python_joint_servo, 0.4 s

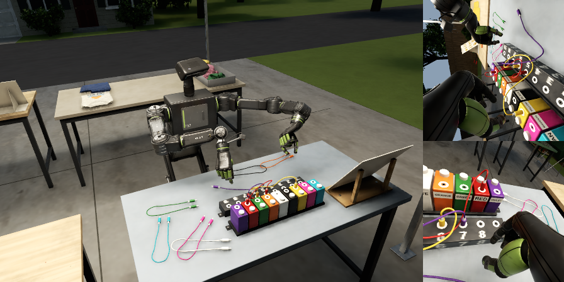R joints 86 11 -80 84 45 -94 104, 587 5 111, 13 21 -97, 85 -53 0, 13, tips 15 27 125, 15 67 125, 6 44 74, -10 40 66, -22 39 60. L joints 91 50 -71 62 122 -68 -109, 646 290 219, 70 -14 -70, 20 98 0, 13, tips 16 -27 124, 15 -67 125, 6 -43 74, -10 -40 66, -21 -39 59. Torso joints 356. Base. Camera 1576 -479 935, -81 32 -49, 39 92 -4
right.servo_j([1.495, 0.201, -1.388, 1.469, 0.792, -1.648, 1.811])
right.gripper.move(0.013)
right.move_thumb(0.015, 0.027, 0.125)
right.move_index(0.015, 0.067, 0.125)
right.move_middle(0.006, 0.044, 0.074)
right.move_ring(-0.010, 0.040, 0.066)
right.move_little(-0.022, 0.039, 0.060)
left.servo_j([1.586, 0.873, -1.245, 1.085, 2.132, -1.184, -1.898])
left.gripper.move(0.013)
left.move_thumb(0.016, -0.027, 0.124)
left.move_index(0.015, -0.067, 0.125)
left.move_middle(0.006, -0.043, 0.074)
left.move_ring(-0.010, -0.040, 0.066)
left.move_little(-0.021, -0.039, 0.059)
torso.move(0.356)
base.move(0.000, 0.000, 0.000)

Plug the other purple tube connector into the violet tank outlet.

right.servo_j([1.554, 0.145, -1.446, 1.429, 0.885, -1.806, 1.604])
right.move_ring(-0.010, 0.040, 0.065)
right.move_little(-0.021, 0.039, 0.060)
left.servo_j([1.587, 0.874, -1.245, 1.086, 2.132, -1.184, -1.898])
left.move_index(0.015, -0.066, 0.125)
left.move_ring(-0.010, -0.040, 0.065)
